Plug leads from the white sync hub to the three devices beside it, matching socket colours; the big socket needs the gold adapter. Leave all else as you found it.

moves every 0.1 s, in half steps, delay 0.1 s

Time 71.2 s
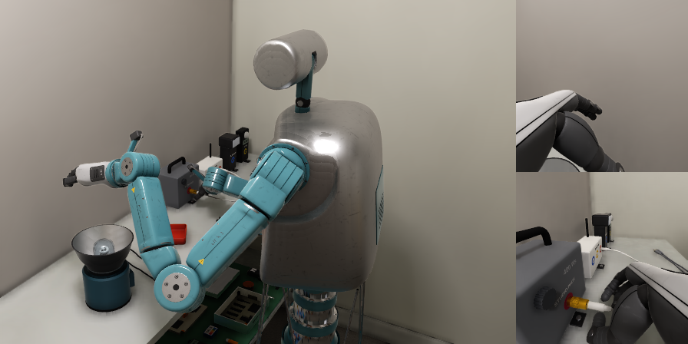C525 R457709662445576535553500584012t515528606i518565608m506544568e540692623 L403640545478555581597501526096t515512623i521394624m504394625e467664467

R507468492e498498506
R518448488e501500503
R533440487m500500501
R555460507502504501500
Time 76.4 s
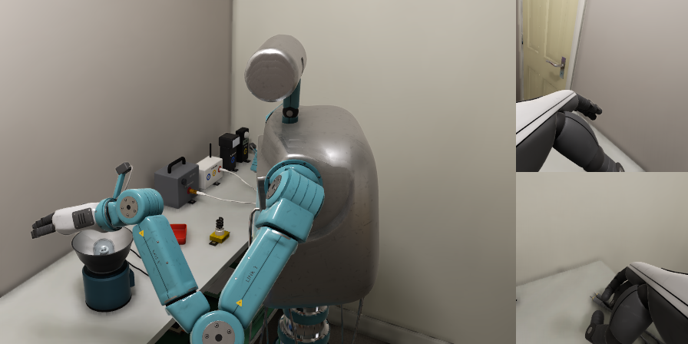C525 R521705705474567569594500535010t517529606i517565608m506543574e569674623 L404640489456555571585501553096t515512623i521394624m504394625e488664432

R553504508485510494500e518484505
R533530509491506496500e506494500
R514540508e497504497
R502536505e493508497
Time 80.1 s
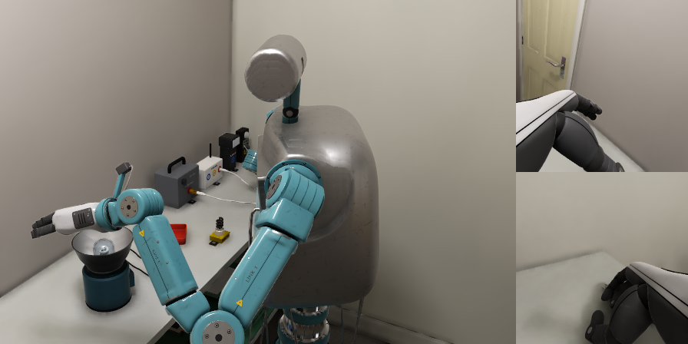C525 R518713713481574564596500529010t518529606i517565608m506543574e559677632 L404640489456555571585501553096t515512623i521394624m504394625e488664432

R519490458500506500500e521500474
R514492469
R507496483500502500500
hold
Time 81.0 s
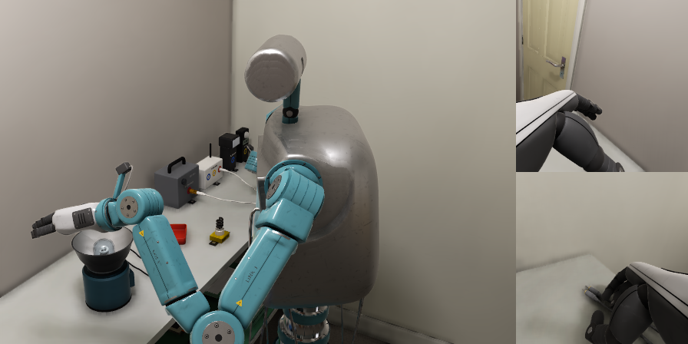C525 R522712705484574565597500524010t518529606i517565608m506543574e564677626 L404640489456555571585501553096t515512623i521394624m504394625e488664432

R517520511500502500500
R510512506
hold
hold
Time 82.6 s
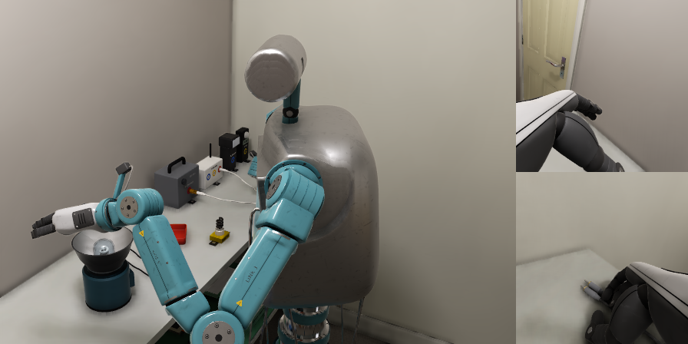C525 R525719710486575565598500521010t518529606i518565607m506543574e561678627 L404640489456555571585501553096t515512623i521394624m504394625e488664432

R486502508499516502500
R487502512500512500500
R488502515500508500500
R490500515
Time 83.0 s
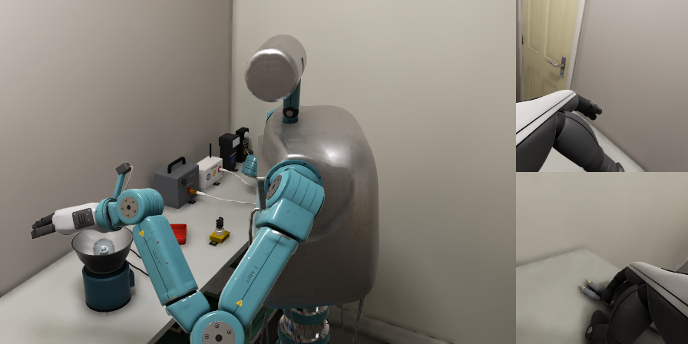C525 R523719711492575566599500512010t517529606i518565608m506543574e556680630 L404640489456555571585501553096t515512623i521394624m504394625e488664432

R492502516
hold
R498502506
hold
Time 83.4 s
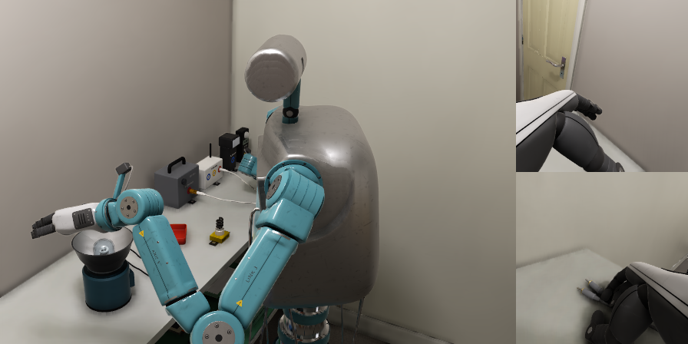C525 R521719714493575566599500510010t517529606i518565608m506543574e553680632 L404640489456555571585500553096t515512623i521394624m504394625e488664432

hold
Ri499500500
hold
hold
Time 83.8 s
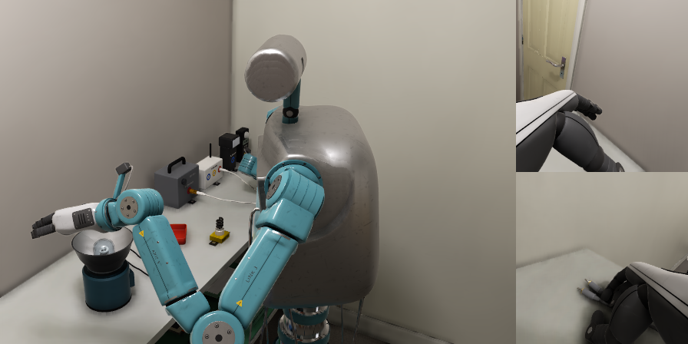C525 R521719714493575566599500510010t517529606i518565608m506543574e553680632 L404640489456555571585501553096t515512623i521394624m504394625e488664432

hold
R499498502
R499496502
hold
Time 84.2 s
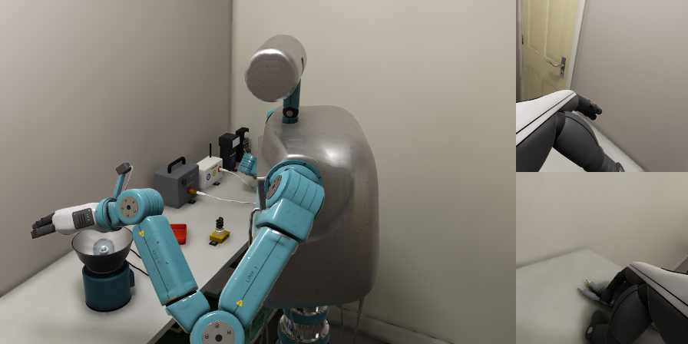C525 R521719714493575566599500510010t517529606i517565608m506543574e553680632 L404640489456555571585501553096t515512623i521394624m504394625e488664432

hold
R494500504
R488500508
R482500508
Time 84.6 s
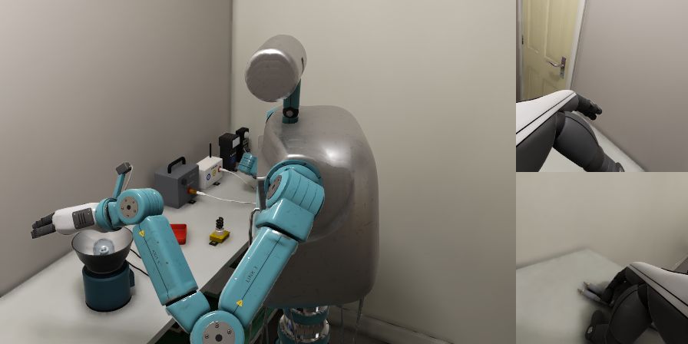C525 R520718714493575566599500510010t517529606i517565608m506543574e552680632 L404640489456555571585501553096t515512623i521394624m504394625e488664432

R479500505
R478502502i500500499
R480502503
R486502503
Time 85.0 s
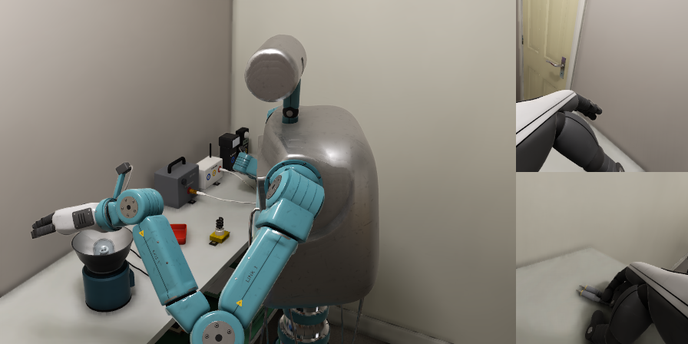C525 R516719715493575566599500510010t517529606i518565608m506543574e549681634 L404640489456555571585501553096t515512623i521394624m504394625e488664432

hold
R500500500
hold
Ri499500501
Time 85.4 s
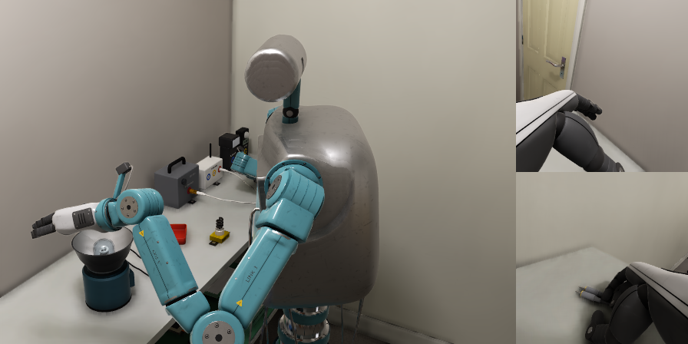C525 R515719715493575566599500510010t517529606i518565607m506543574e547681634 L404640489456555571585501553096t515512623i521394624m504394625e488664432

hold
hold
R504504500
R506506500
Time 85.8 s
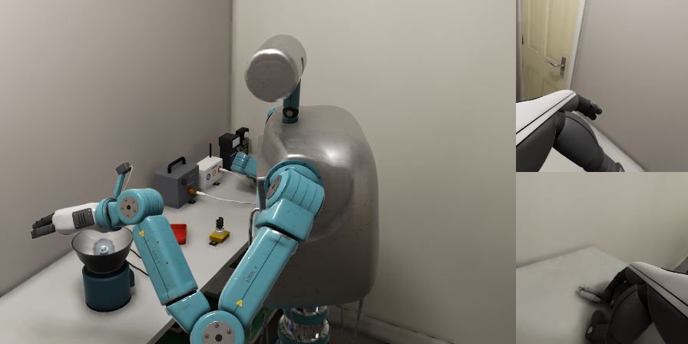C525 R515719715493575566599500510010t517529606i517565608m506543574e547681634 L404640489456555571585501553096t515512623i521394624m504394625e488664432

R512506502
R516504504
R515504506500500500500i499502501
R509502510
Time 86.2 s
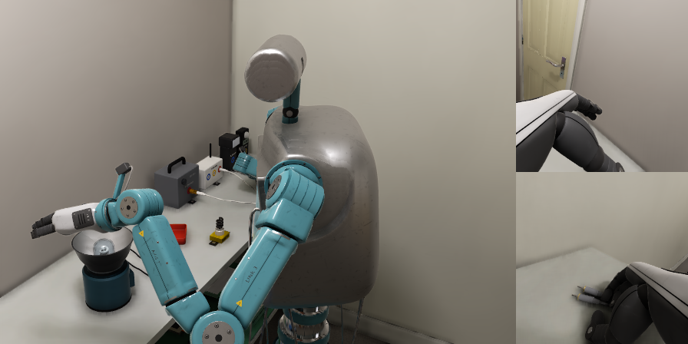C525 R517719716493575566599500510009t517529606i518564607m506543574e548681634 L404640489456555571585500553096t515512623i521394624m504394625e488664432

R503502514
R500504517
Ri499502501
hold
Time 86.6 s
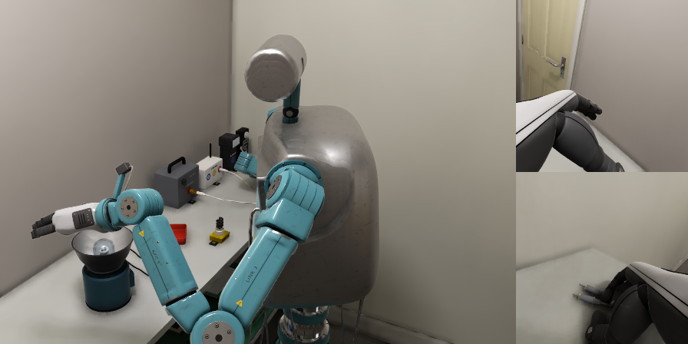C525 R518719718493574566599500510010t517529606i517565608m506543574e548681635 L404640489456555571585500553096t515512623i521394624m504394625e488664432

R499502502m501501501
hold
hold
Ri499500500
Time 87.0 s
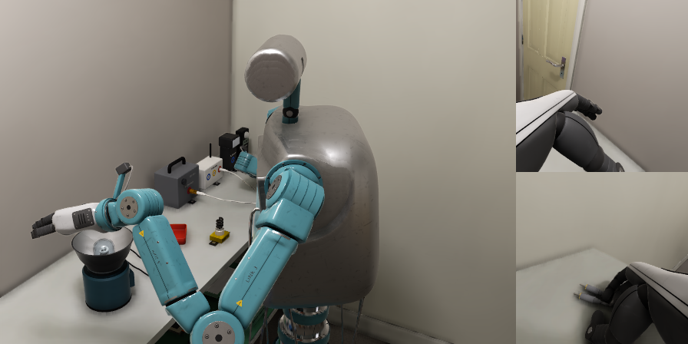C525 R518719719493575566599500510011t517529606i517566608m507544575e548681635 L404640489456555571585501553096t515512623i521394624m504394625e488664432

hold
R500496500m499500500
R500488500
R502486501
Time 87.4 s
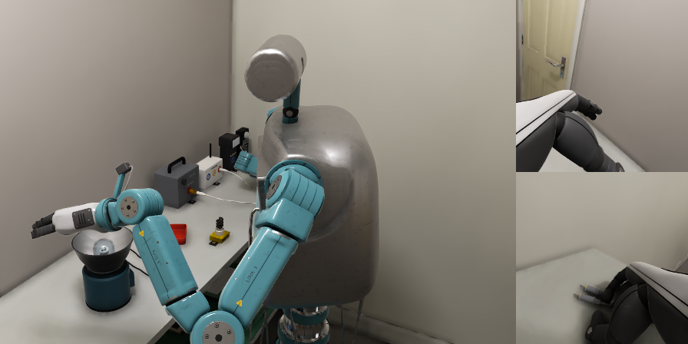C525 R518718719493575566599500510011t517529606i517566608m506544575e548681635 L404640489456555571585501553096t515512623i521394624m504394625e488664432

R499488502i500499500
R498494506
R498498510
R500500511
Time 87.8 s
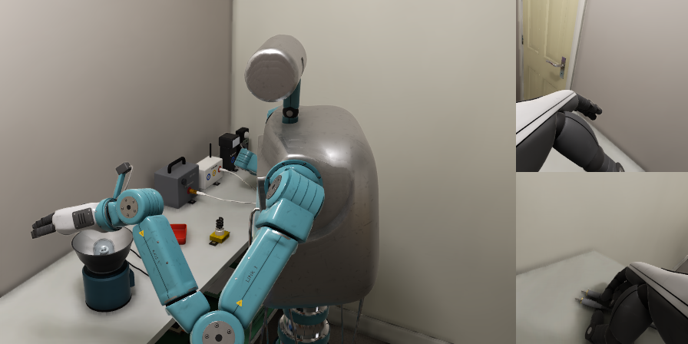C525 R518716719493575566599500510011t517529606i517565608m506544575e548680636 L404640489456555571585501553096t515512623i521394624m504394625e488664432

R499500508
R500500506
hold
hold
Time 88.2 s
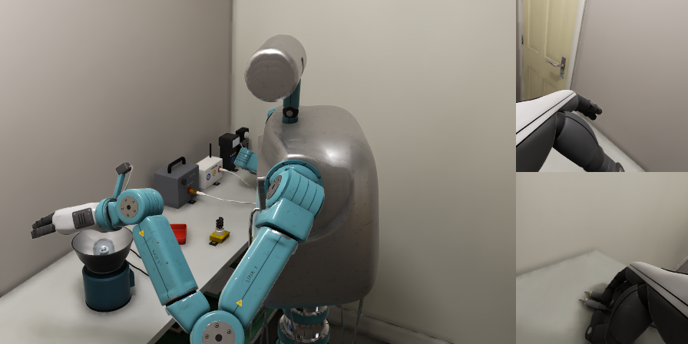C525 R517716721493575566599500510011t518529606i517565608m506544575e547680637 L404640489456555571585501553096t515512623i521394624m504394625e488664432

hold
R501506498
R502512501
R502516501
R500516500
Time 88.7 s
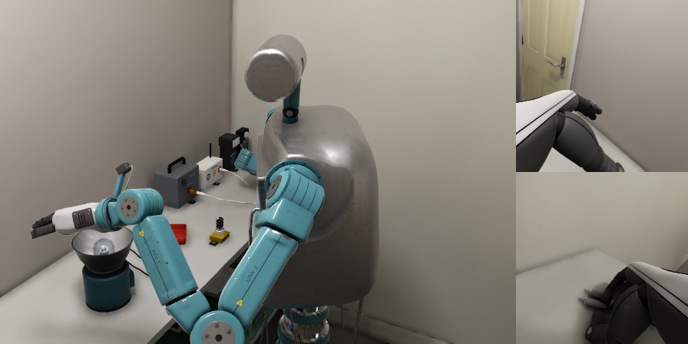C525 R518718721493575566599500510010t518529606i518565608m506544575e547680636 L404640489456555571585501553096t515512623i521394624m504394625e488664432

R500514500
hold
hold
R499506502i499502502
R499502502
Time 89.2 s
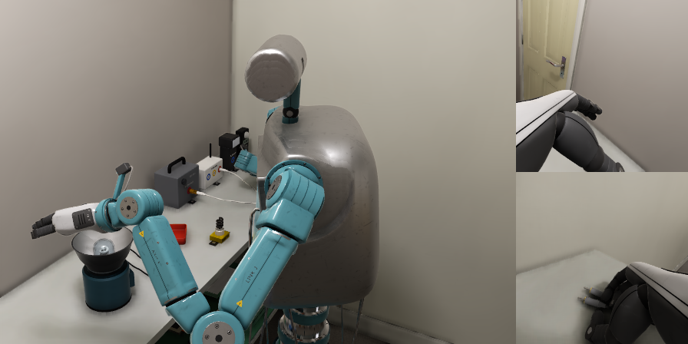C525 R518718721494574567599499510010t518529606i518564607m506544575e547680636 L404640489456555571585500553096t515512623i521394624m504394625e488664432

R504502501
R510504502
R514504501
R516504502i499502502
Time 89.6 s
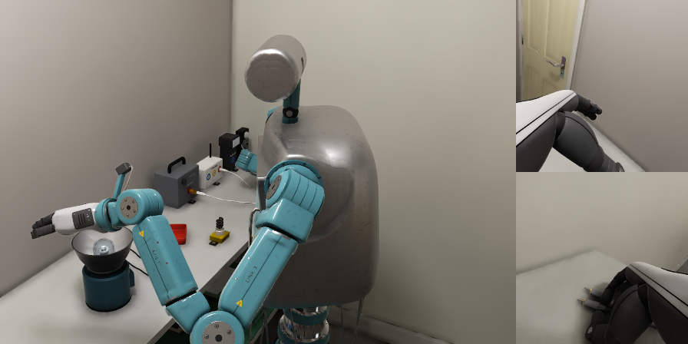C525 R519718721493574566599500510010t517529606i518564607m506544575e548680636 L404640489456555571585500553096t515512623i521394624m504394625e488664432

R516504502
R517506500
hold
Ri499503502
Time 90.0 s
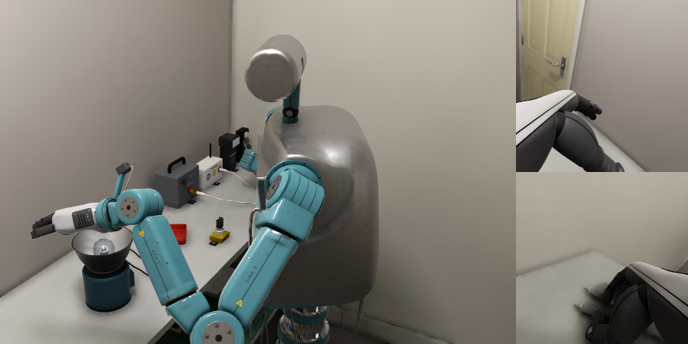C525 R522718721493574566599500510010t517529606i518564608m506544575e550680635 L404640489456555571585501553096t515512623i521394624m504394625e488664432

R502504501
hold
hold
R502500501i499504501
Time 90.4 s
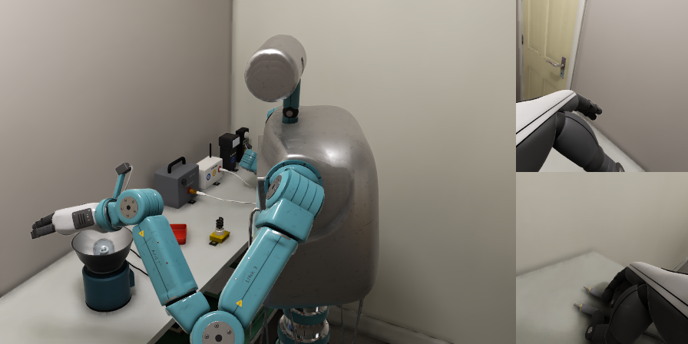C525 R522718722493574566599500510010t517529606i518564608m506544575e550680635 L404640489456555571585500553096t515512623i521394624m504394625e488664432

R502494501
R496494500500508500500
R488496498502514501500i499501500
R484500498502512501500i500498499
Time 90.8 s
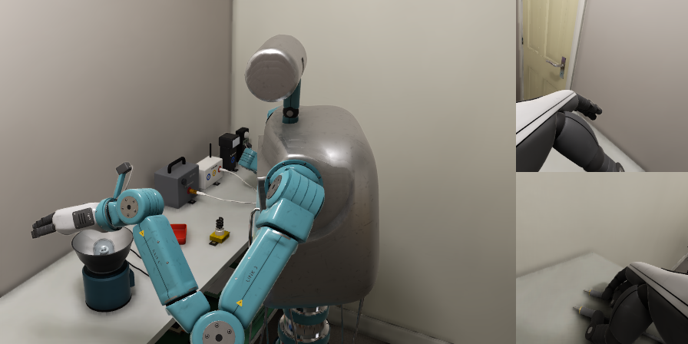C525 R522717721496575567600500507012t517529606i517568609m506544575e549680636 L404640489456555571585501553096t515512623i521394624m504394625e488664432

R487502499
R492500499i501497499
hold
hold
